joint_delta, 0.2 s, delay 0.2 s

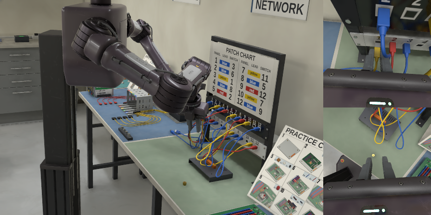R joints 65 27 -81 108 -70 -25 92, 410 35 265, 14 34 -93, 93 -38 0, 23. L joints 49 78 -100 100 2 -41 112, 478 467 155, 63 33 -70, 46 -89 0, 13. Torso joints 925. Base. Camera 336 -1365 805, -4 95 -31, 100 6 4

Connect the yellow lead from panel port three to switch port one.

R500499500498500501499500 L502499504497500498501487
